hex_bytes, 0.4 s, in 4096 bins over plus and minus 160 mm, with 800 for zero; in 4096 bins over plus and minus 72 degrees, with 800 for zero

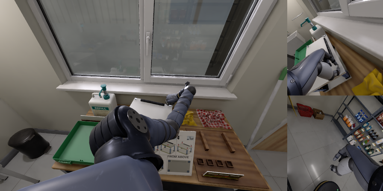R 544 489 -20, 0 100 -1, 43 -1 -90, 7, tips 15 31 125, 16 62 125, 6 44 75, -9 41 66, -21 39 59. L 218 602 638, 7 98 17, 94 -1 -35, 7, tips 15 -31 124, 16 -62 125, 6 -44 74, -10 -40 66, -21 -39 59. Base. Head 72 39. Camera 829, 0 63 78, 100 0 0

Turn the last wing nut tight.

800800800800800800EDD8008008008008008008008008008008008008008008007F57F689078D7FDAB2EEA800800800800800800800800800800800800800800800800800800800800
